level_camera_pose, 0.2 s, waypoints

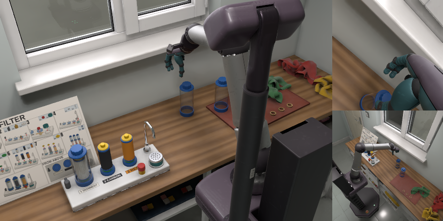R 8 799 1318, 1 100 -1, -60 1 80, 56, tips 14 11 124, 24 82 125, 6 82 125, -10 40 66, -22 39 59. Base. Camera 1868, -2 61 79, 100 4 0
R502700580501600499440501580056t500500500i500500500m500500500r500500500l500500500 B500500500

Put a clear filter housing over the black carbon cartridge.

R511703589500600500433500575057m501500500
